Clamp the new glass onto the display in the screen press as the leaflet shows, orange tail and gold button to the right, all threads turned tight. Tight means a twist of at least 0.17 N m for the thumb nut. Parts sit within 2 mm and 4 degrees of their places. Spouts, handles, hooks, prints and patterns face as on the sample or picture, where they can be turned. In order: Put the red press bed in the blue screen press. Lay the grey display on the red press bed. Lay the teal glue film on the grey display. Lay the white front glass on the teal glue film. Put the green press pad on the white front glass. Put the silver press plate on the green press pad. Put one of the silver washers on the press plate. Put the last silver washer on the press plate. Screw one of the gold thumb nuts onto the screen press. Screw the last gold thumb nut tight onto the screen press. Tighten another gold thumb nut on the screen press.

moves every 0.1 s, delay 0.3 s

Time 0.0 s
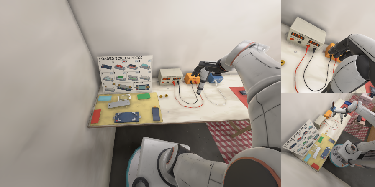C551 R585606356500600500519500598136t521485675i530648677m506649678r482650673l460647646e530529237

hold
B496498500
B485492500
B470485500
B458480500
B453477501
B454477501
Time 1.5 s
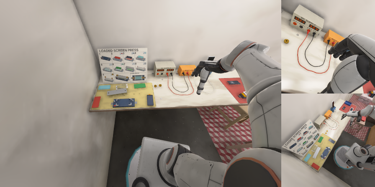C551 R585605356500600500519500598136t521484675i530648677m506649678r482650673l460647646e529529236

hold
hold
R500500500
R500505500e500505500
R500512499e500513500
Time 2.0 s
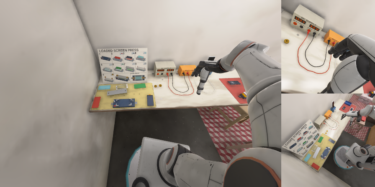C551 R585606356500600500519500598136t521484675i530648677m506649678r482650673l460647646e530529236

R500520499e500519500
R500524500e500520500
R500524500e500520501
R500521500e500520500
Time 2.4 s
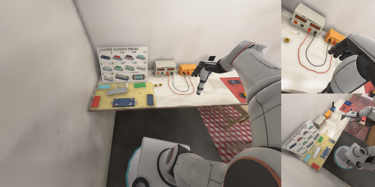C551 R585606356500600500519501598136t521484675i530648677m506649678r482650673l460647646e530528237

R501519499e500520500
R501518499e500520500
R500519500e500520500
R500516500e500520499
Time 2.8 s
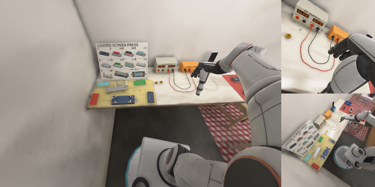C551 R585607356500600499519501598136t521484675i530648677m506649678r482650673l460647646e530528237

R500510500e499517499
hold
hold
hold
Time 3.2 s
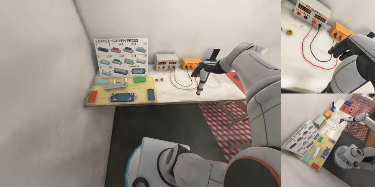C551 R585607356500600500519501598136t521484675i530648677m506649678r482650673l460647646e530529237

hold
hold
Rm500499500
Ri498500500m500483501r500491501l500499501
Ri495500500m500438481r500454496l502475509
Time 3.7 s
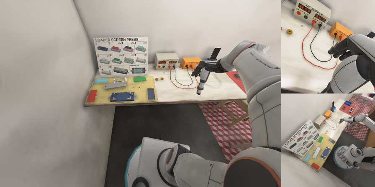C551 R585606356500600500519500598136t521484675i530648677m506649678r482650673l460647646e530529236

Ri493500499m502419447r502414462l507431500
Ri494500499m503438436r503424433l510412463
Rm503475453r503460430l507440435
Rr501492459l502479442
Rm501498491r501499486l500500472
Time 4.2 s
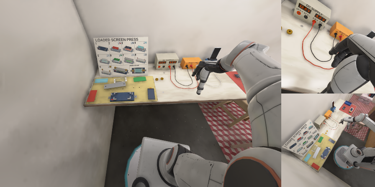C551 R585606356500600500519500598111t521484675i525648677m506587657r483598666l463616655e530529237

Rm500500494r500500497l501500496
Rr500500498l501500497
R497500499t500504501i500489502
R489500500t500509501i500483502
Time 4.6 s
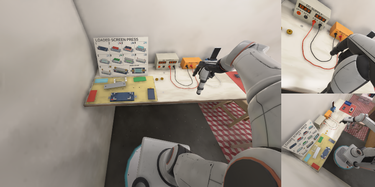C551 R585606356500600500519500598099t521484675i522648676m509562610r485557596l469555588e530529236

R479501501500498501500t500511501i500482501
R469502502500495501500t500513500i500487500
R460501502501494502500t500512500i500494500
R453502502501492503500t500513500i500493500
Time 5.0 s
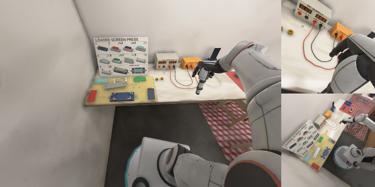C551 R583606356500600500519501598090t522489676i522638678m509562606r486557594l470555585e529529235

R449503503500491503500t500502500i500496500
R448503503500491503500t500512501i500485500m500500497r500500498l501501498
R448502503501492503500t500503500i500499500m500499500r501500500l501500500
R447502503501491504500t500504500m500500501r500500501
